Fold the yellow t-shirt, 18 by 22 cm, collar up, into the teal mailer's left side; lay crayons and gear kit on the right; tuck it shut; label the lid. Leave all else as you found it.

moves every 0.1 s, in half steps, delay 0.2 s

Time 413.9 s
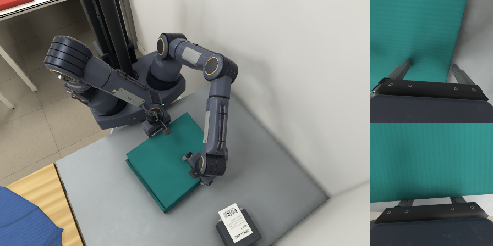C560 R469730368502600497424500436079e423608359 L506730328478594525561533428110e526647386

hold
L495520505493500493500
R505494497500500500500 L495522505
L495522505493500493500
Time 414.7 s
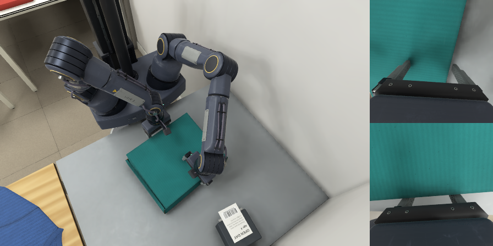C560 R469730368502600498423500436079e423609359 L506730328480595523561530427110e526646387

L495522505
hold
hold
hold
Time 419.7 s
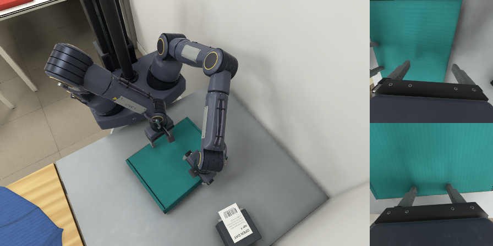C560 R472731362500600500423500436079e423611355 L507726326483596520562527426110e525643388

L505468493
R500504502 L505468493
R498506502 L507470495
L505480497
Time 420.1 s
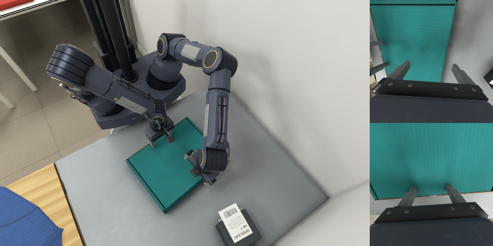C560 R472731362500600500423500436079e424611355 L508719325483596520562527426110e525642388

hold
hold
hold
hold
hold
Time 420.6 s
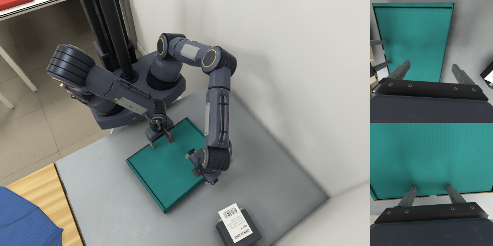C560 R472732362500600500424500436079e424611355 L509716324483596520562527426110e524641388

hold
L501498504500504500500
L503498505498508500500
L507496507496514499500e497490504
L510494510496522501500e493484505
L516492513496526501500e493482507
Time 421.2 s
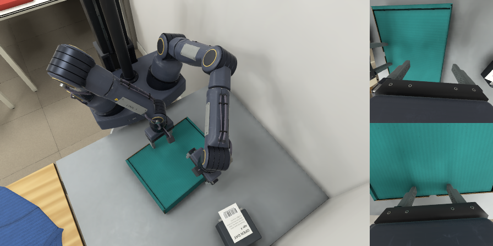C560 R472732362500600500424500436079e424611355 L510716324484597520559526424110e524641388

L520492516496530499500e490478508
L525490519496536499500e488474510
L529488521494540501500e487470514
L532486524493544503500e489470518
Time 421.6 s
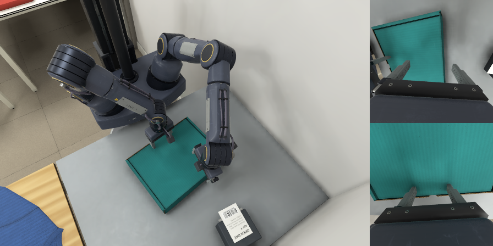C560 R472732362500600500424500436079e424611355 L514715327488597520541524412110e523636390

L538482527493546503500e487468518
L539480529496546501500e484466520
L545480534496548501500e484464522
L546478537493550503500e485464526
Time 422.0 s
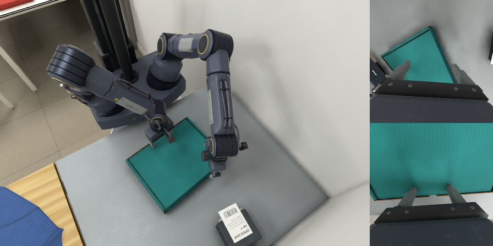C560 R472732362500600500424500435079e424611355 L521712332492598519510520402110e520629394

L548476537493550503500e485466528
L550474539493548503500e485466528
L549472541493548505500e485466530
L549472543493546503500e485470530
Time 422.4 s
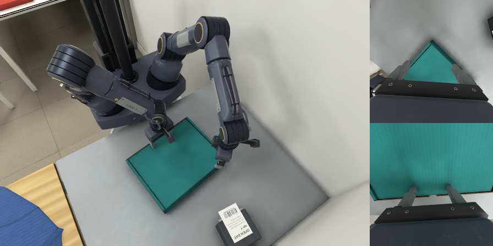C560 R472732362500600500424500435079e424611355 L532707340497599516473515405110e517621400

L547474545493542503500e486472530
L543474544493540503500e488474530
L543474544491538503500e488476530
L539476542492534501500e489480528
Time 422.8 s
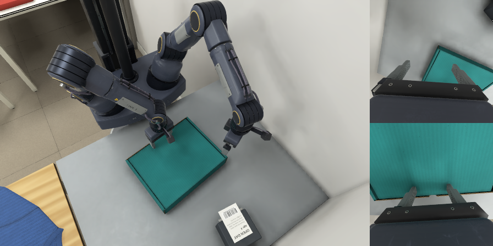C560 R472732362500600500424500435079e424611355 L543701349499599511443508418110e513613408

L534478539492530501500e490482525
L530480538492528501500e492484523
L523484532494524501500e495488519
L521486528494520499500e495490517
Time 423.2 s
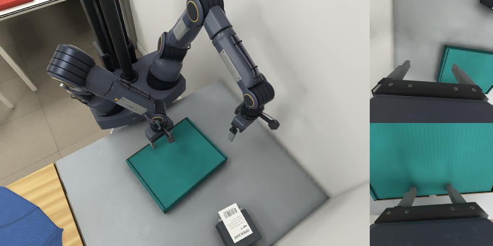C560 R472732362500600500424500435079e424611355 L551697358500600505425503434110e511608415

L517488521496516499500e496492511
L509492518498510500500e499496508
L506494511498506500500e499498506
hold
